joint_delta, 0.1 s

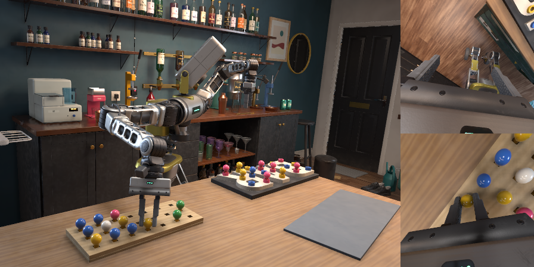R joints 81 109 -91 80 -101 65 45, 237 -741 42, 12 -35 -93, -94 -34 0, 25. L joints -15 126 48 115 -47 98 -132, 314 254 284, 0 0 -100, 0 -100 0, 110. Torso joints 371. Base. Camera 619 -1512 473, -30 93 -20, 95 31 6

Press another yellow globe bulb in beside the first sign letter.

R499503531502498529493491
